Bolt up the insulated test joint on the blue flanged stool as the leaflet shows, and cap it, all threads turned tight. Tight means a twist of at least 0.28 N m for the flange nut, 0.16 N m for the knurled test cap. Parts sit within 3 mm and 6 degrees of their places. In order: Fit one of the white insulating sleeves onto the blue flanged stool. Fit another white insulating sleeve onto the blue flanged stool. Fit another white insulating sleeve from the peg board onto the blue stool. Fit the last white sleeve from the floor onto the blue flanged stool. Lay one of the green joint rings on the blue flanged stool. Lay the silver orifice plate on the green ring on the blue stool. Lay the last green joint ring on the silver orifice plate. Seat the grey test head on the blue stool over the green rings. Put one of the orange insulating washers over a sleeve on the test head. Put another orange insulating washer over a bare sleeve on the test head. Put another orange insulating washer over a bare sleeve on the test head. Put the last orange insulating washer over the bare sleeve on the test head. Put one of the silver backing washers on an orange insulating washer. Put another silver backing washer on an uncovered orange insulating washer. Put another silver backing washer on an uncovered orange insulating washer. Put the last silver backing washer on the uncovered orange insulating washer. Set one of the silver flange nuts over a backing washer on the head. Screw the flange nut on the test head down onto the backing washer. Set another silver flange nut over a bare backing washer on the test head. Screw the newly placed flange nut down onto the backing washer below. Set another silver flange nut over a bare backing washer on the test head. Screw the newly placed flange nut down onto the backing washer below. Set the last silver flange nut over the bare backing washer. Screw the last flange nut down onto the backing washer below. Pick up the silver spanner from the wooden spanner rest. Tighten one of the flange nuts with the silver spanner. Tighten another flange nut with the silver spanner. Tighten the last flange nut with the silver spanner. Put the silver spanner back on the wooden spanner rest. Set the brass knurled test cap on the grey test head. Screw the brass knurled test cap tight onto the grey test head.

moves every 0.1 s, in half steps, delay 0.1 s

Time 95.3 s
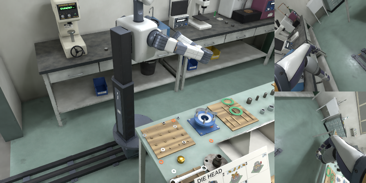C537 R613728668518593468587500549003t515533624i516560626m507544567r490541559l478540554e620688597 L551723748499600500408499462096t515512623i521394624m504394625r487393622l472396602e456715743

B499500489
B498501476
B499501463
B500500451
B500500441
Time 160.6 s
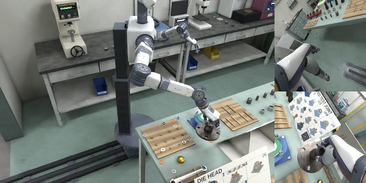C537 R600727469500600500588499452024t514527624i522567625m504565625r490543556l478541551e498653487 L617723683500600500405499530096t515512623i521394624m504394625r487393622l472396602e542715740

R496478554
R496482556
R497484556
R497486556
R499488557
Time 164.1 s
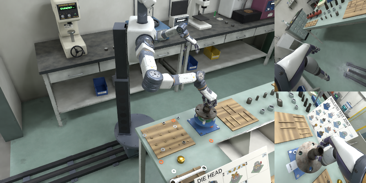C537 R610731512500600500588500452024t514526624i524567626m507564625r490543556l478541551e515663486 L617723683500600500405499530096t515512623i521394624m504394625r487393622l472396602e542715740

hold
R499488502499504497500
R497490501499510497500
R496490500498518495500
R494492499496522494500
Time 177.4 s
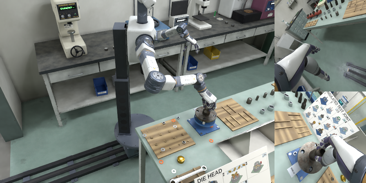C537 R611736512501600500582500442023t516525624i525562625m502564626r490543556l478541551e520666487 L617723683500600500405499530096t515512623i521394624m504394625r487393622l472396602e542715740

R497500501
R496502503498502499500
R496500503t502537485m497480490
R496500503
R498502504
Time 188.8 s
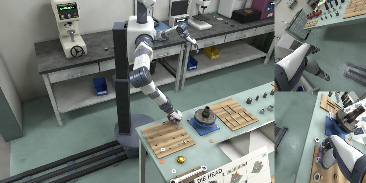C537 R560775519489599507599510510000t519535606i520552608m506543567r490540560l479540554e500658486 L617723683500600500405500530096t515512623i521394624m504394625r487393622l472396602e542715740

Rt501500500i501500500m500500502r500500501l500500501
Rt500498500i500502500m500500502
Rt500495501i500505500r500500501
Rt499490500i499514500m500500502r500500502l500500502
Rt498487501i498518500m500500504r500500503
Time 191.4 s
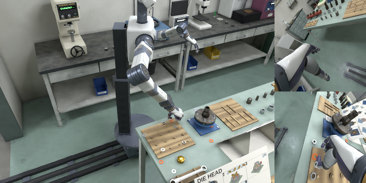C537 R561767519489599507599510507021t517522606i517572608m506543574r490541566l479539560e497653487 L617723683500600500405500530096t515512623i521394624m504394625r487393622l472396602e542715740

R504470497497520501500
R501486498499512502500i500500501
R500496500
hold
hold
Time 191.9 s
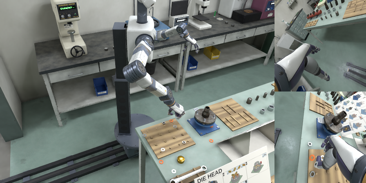C537 R561761518489599507599511492021t517522606i517572608m506543574r490541566l479539560e493650488 L617723683500600500405500530096t515512623i521394624m504394625r487393622l472396602e542715740

hold
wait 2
R500500500498496499500
R497500501497492496500
R494500504494484495500
R492500507490478493500
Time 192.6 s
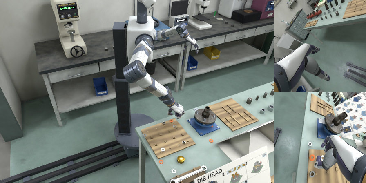C537 R561761518491599504600509497021t517522606i517572608m506543574r490541566l479539560e492650488 L617723683500600500405500530096t515512623i521394624m504394625r487393622l472396602e542715740

R489500508486472491500
R488500507485468490500
R488500507483466490500
R488500507483466490500
R487502509483466490500e480506504
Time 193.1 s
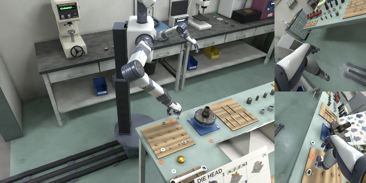C537 R558761520500599490597503522021t517522606i517572608m506543574r490541566l479539560e490650488 L617723683500600500405500530096t515512623i521394624m504394625r487393622l472396602e542715740

R487502509485466490500
R488502507485466490500
R486500506485466490500
R486502506484466488500
R486502506484466488500
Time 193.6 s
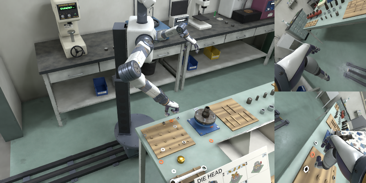C537 R555761521513597478587500549021t517522606i517572608m506543574r490541566l479539560e485651489 L617723683500600500405500530096t515512623i521394624m504394625r487393622l472396602e542715740

R486502506485466490500
R486502506485466490500
R488502507485466490500
R488502506485468490500
R487502505485468490500
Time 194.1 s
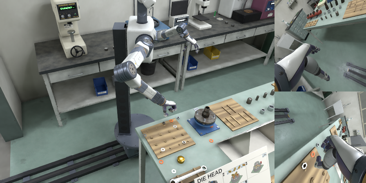C537 R553761523528591471569501572021t517522606i517572608m506543574r490541566l479539560e480652491 L617723683500600500405500530096t515512623i521394624m504394625r487393622l472396602e542715740

R487502505486472491500
R492500503490480493500
R496500503495488496500
R499500502498494499500
hold
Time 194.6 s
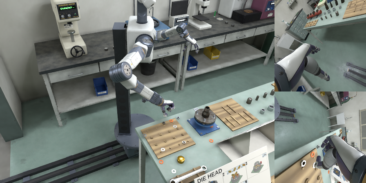C537 R551761523538587469558504582021t517522606i517572608m506543574r490541566l479539560e474654493 L616723683500600500405500530096t515512623i521394624m504394625r487393622l472396602e542715740

hold
R500500500
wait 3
R504502497504500506500
R508504493509498513500
R512506488518496522500
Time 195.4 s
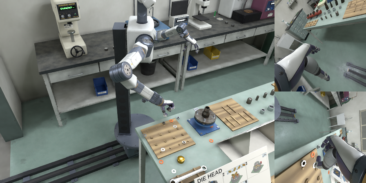C537 R551761523537588470557504582021t517522606i517572608m506543574r490541566l479539560e475654493 L616723683500600500405500530096t515512623i521394624m504394625r487393622l472396602e542715740

R517508484524496529500
R519510483526496534500
R520512485526494534500
R519514484524496534500
R516520485521496530500
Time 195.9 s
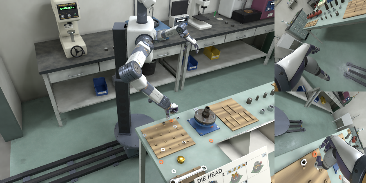C537 R555764521512599491553501585021t517522606i517572608m506543574r490541566l479539560e491653488 L617723683500600500405500530096t515512623i521394624m504394625r487393622l472396602e542715740

R510536489515498520500
R507550495508498511500
R501550498
R500540500
R498522499
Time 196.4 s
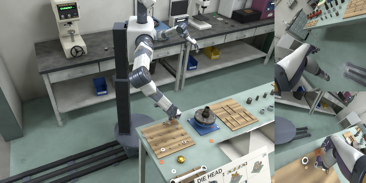C537 R556774519500600500552500586021t517522606i517572608m506543574r490541566l479539560e502659486 L617723683500600500405500530096t515512623i521394624m504394625r487393622l472396602e542715740

hold
hold
Rt500505500i500495500
hold
hold
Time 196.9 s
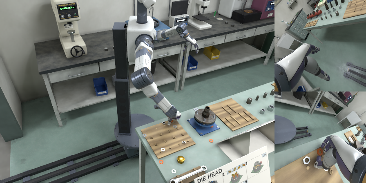C537 R556775519500600500552500586018t517524606i517570607m506543574r490541566l479539560e502660486 L617723683500600500405500530096t515512623i521394624m504394625r487393622l472396602e542715740

Ri500496501
Ri500496501
R500502500t500502500i500496500
Rt501503500i501495500
Rt501500500i500499500
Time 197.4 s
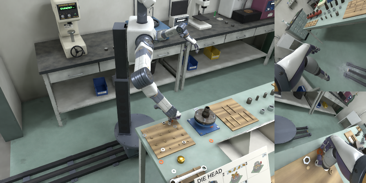C537 R556775519500600500552500586012t517527606i518565608m506543574r490541566l479539560e502660486 L616723683500600500405500530096t515512623i521394624m504394625r487393622l472396602e542715740

Rt500502499i500497499m500500498r500500499l500500499
Rt500503499m500500497r500500497l501500497
Rt500504499i501496499m500500497
Rm500500497r500500497l501500497
Rm500500497r499500497
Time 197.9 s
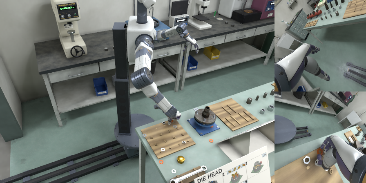C537 R556775519500600500551500586011t517528606i518565608m506543571r491540563l479539557e502660486 L616723683500600500405500530096t515512623i521394624m504394625r487393622l472396602e542715740

hold
Rm500501498r500501498l500501499
hold
R500492500
R500474500
R510450494500504500500
R526430479500512500500t500504498i501494498m500500498r499501499l500501499e455476505
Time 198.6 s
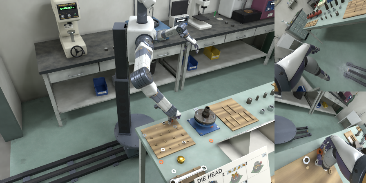C537 R556772519500600500552500586012t517528607i518565608m506544568r490541560l479540555e499657486 L617723683500600500405500530096t515512623i521394624m504394625r487393622l472396602e542715740

R547422463500522500500t500506497i501493497r499501498l500501498
R564424449500528500500i501492497m500500497r500501498
R574430442500532500500
R578432440500534500500t500507497m500501498r500501498l500501498
R580434441500534500500
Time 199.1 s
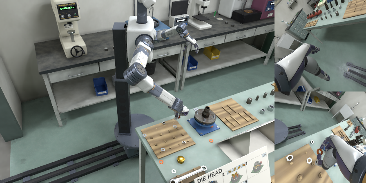C537 R569754508500600500568500573012t517528607i518565609m506544564r490542558l479541553e493653487 L617723683500600500405500530096t515512623i521394624m504394625r487393622l472396602e542715740

R583442442500534500500
R590458446500534500500
R599476450500534500500
R600494464500534500500
R596510484499534497500
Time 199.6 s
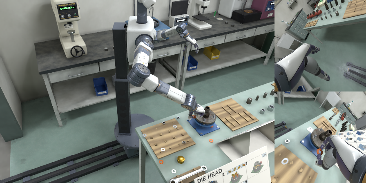C537 R591743495499600500586500551012t517528607i518565609m506545564r490543557l478542551e503657486 L616723683500600500405500530096t515512623i521394624m504394625r487393622l472396602e542715740

R578522509499530497500
R554528530498524499500
R530526534498516499500
hold
R501506507
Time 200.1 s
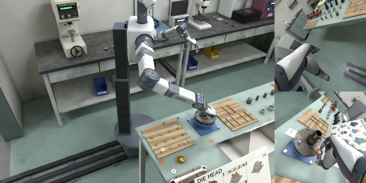C537 R606748498500600500595500532012t517528607i518565609m506545564r490543557l478542551e511662486 L617723683500600500405500530096t515512623i521394624m504394625r487393622l472396602e542715740

hold
hold
R500500500500502500500
hold
hold
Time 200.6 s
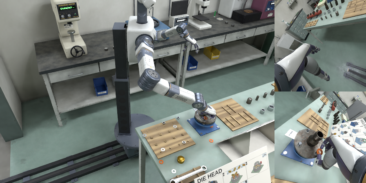C537 R606749498500600500595500531012t517528607i518565609m506545564r490543557l478542551e511662486 L617723683500600500405500530096t515512623i521394624m504394625r487393622l472396602e542715740

hold
R500504500
R500508500
R499512502
R502512501
R502514501
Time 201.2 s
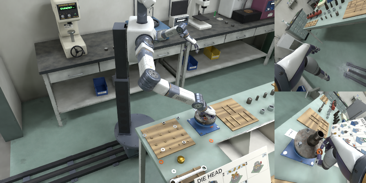C537 R606750499500600500595500531012t517528607i518565609m506545564r490543557l478542551e512663486 L617723683500600500405500530096t515512623i521394624m504394625r487393622l472396602e542715740

R500516500
R500524500
R503528499
R503516499
hold
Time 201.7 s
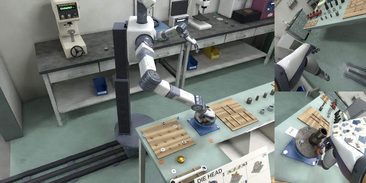C537 R606754499500600500595500531012t517528607i518565609m506545564r490543557l478542551e513664486 L617723683500600500405500530096t515512623i521394624m504394625r487393622l472396602e542715740

R500500500
hold
hold
Rt500503498i501496498
Rt499500500i500499500
Rt500498500i500502500
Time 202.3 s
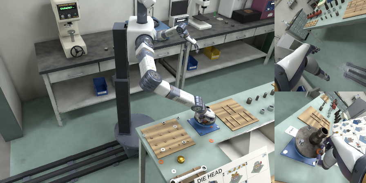C537 R606755499500600500595500531012t518528607i518564608m506545564r490543557l478542551e514664486 L616723683500600500405500530096t515512623i521394624m504394625r487393622l472396602e542715740

Rt499495500i499505500
Rt500493500i499509500m500499503r500499502l500499501
Ri499506499m500499505r500498503l500500503
Rt500498499m500500506r500497504l500499504
Rm500500506r500499506
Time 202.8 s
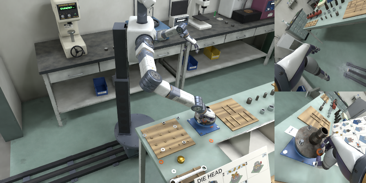C537 R606755499500600500595500531023t517521607i517572608m506544568r490541559l478541553e514664486 L617723683500600500405500530096t515512623i521394624m504394625r487393622l472396602e542715740

Rm500499505l501498504
R500498500
R500484500m500500502r500500502l501499503
R501460498m500500501r500500502
R507450481496498498500
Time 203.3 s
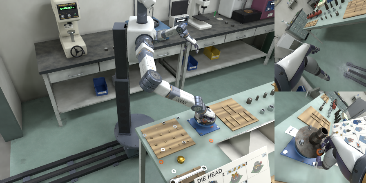C537 R606753498500600500595500531022t517521606i517572608m506544574r490540565l479539558e513663486 L617723683500600500405500530096t515512623i521394624m504394625r487393622l472396602e542715740

R519460451490496497500l500500501
R528490427483494494500
R531522422479492492500
R525554434479490492500e534516503
R518576453479492492500
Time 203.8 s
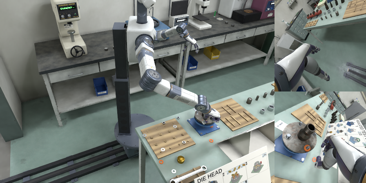C537 R610748486504599490594500535022t517521606i517572608m506544574r490541566l479539560e514664486 L616723683500600500405500530096t515512623i521394624m504394625r487393622l472396602e542715740

R513574468481494493500
R505562480487496496500
R502536487493496497500
hold
hold
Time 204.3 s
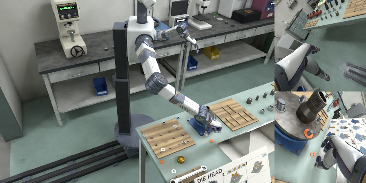C537 R613764478509597478592500540022t517521606i517572608m506544574r490541566l479539560e522670487 L617723683500600500405500530096t515512623i521394624m504394625r487393622l472396602e542715740

hold
hold
hold
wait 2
R502516496
R503534493
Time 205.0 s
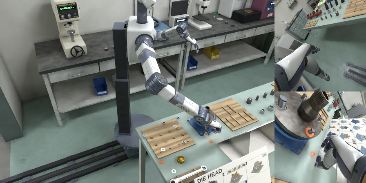C537 R613764478510597478592500540022t517521606i517572608m506544574r490541566l479539560e522670488 L616723683500600500405500530096t515512623i521394624m504394625r487393622l472396602e542715740

R507554490500502500500
R506560487
R505554489
R503542490
R503522495
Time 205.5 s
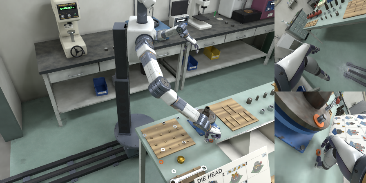C537 R615777475509597478592500539022t517521606i517572608m506544574r490541566l479539560e527679490 L617723683500600500405500530096t515512623i521394624m504394625r487393622l472396602e542715740

hold
hold
Rt500505500i500496501
hold
Ri500496501
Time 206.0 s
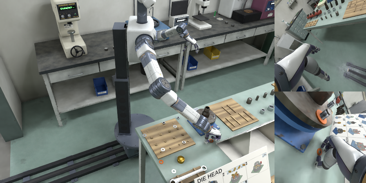C537 R615777475510597478592500539017t517524606i517569607m506544574r490541566l479539560e527680491 L617723683500600500405500530096t515512623i521394624m504394625r487393622l472396602e542715740

Rt500502500i500496500
Rt500502500i500495500
Rt500502500
Rt500503500i500496501
Rt500499500i500500501
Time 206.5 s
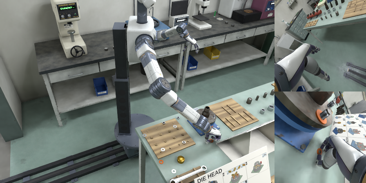C537 R615777475510597478592500539012t517527606i518564607m506543574r490541566l479539560e527680491 L616723683500600500405500530096t515512623i521394624m504394625r487393622l472396602e542715740

Rt500501499i500498499m500500499r500500499l500500499
Rt501504498i501496498m500500497r500500497l500500497
Rt501503499i501497499
Rm500500497r500500497l501501497
Rt500503499i500495499m500500497r500500497
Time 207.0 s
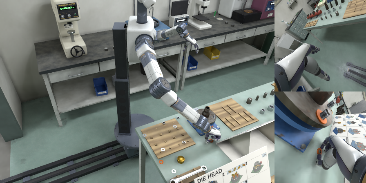C537 R615777475510597478592500539011t517528606i518565607m506544571r490541563l478539557e527680491 L616723683500600500405500530096t515512623i521394624m504394625r487393622l472396602e542715740

Rt500505498i500493498m500500497r500500497l501501498
Rt500506498i501493498m500500497r500500497l500500498
hold
Rm500500497r500501497l500500498
Re490512502
Rm500500497r500501498l500501498e488520503
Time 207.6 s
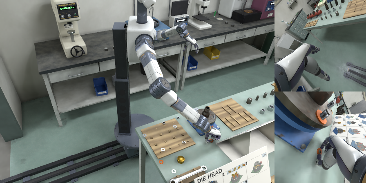C537 R615777475510597478592500539011t517528607i518565607m506544566r490541558l479540553e527680491 L616723683500600500405500530096t515512623i521394624m504394625r487393622l472396602e542715740

Re485526504
Rm500501498r499501499l500501499e485524504
R500504500e484526506
Re484528506
Re485528508
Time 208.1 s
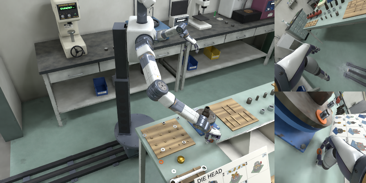C537 R615777475510597478592500539012t517528607i518565608m506545563r490542557l478541551e523686492 L616723683500600500405500530096t515512623i521394624m504394625r487393622l472396602e542715740

Re485532508
Re484532510
Re483536512
Re486538515
Re487542518
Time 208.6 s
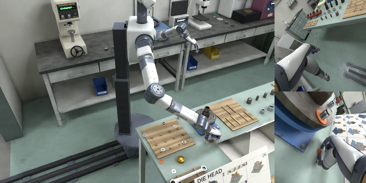C537 R615777475510597478592500539012t517528607i518565608m506545563r490542557l478541551e519694494 L616723683500600500405500530096t515512623i521394624m504394625r487393622l472396602e542715740

Re488544521
Re489548523
Re491550529
Re493552532
Re497552534
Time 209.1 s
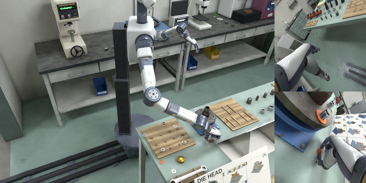C537 R615777475510597478592500539012t517528607i518565608m506545563r490542557l478541551e517705500 L616723683500600500405500530096t515512623i521394624m504394625r487393622l472396602e542715740

Re500554538
Re504552542
Re511552547
Re516550550
Re520548550
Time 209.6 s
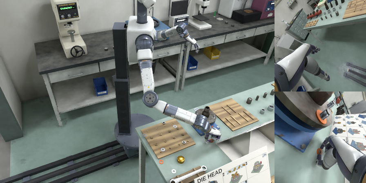C537 R615777475510597478592500539012t517528607i518565608m506545563r490542557l478541551e518717510 L616723683500600500405500530096t515512623i521394624m504394625r487393622l472396602e542715740

Re524544551
R500498500e524538547
R497482505e509522528
R497456510e492508507
R498422519
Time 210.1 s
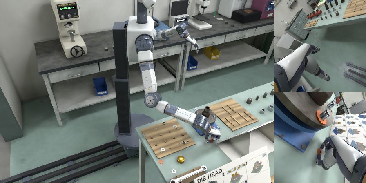C537 R615775476510597478592500539012t517528607i518564608m506545563r490542557l478541551e521724518 L617723683500600500405500530096t515512623i521394624m504394625r487393622l472396602e542715740

R497402530500502500500
R501390536
R502388538500504500500
R503388539
R502392543500504500500
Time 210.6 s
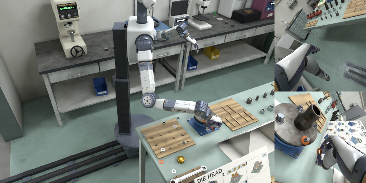C537 R614751483509597477593500537012t517528607i518564608m506545563r490542557l478541551e517722515 L617723683500600500405500530096t515512623i521394624m504394625r487393622l472396602e542715740

R503402550
R502418561502504501500
R505444578e517506510
R506466594502502501500
R506486607500502500500
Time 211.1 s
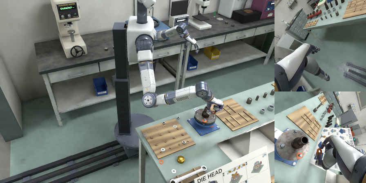C537 R615731496509597477594500535012t517528607i518564608m506545563r490542557l478541551e519720513 L616723683500600500405500530096t515512623i521394624m504394625r487393622l472396602e542715740

R505502609500504500500e513534546
R502526597e505540554
R502550574502504501500
R502574547
R500584527500502500500
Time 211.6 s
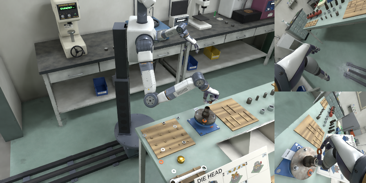C537 R616736521508597477595500532012t517528607i518564608m506545563r490542557l478541551e520730526 L617723683500600500405500530096t515512623i521394624m504394625r487393622l472396602e542715740

R500572513
R499548506
R501520503
hold
hold
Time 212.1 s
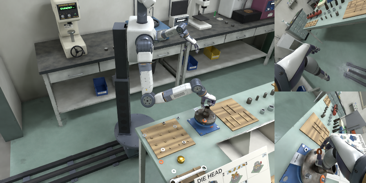C537 R616748524508597477595500532012t517528607i518564608m506545563r490542557l478541551e516733530 L617723683500600500405500530096t515512623i521394624m504394625r487393622l472396602e542715740

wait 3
R500500500500502500500
hold
hold
R499504497
R499508497
